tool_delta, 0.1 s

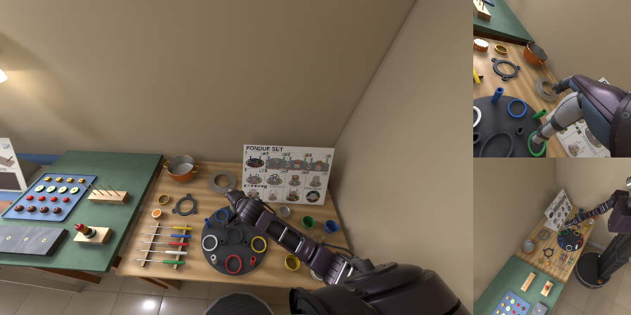R -19 630 324, -8 99 10, -38 -13 92, 81, tips 13 -11 103, 20 89 104, 5 90 105, -8 34 56, -18 33 50. Base. Head -17 47. Camera 824, 0 73 68, 100 0 0

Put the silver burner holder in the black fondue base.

R437494522506500508500t500500500r500500500l500500500 B500500500
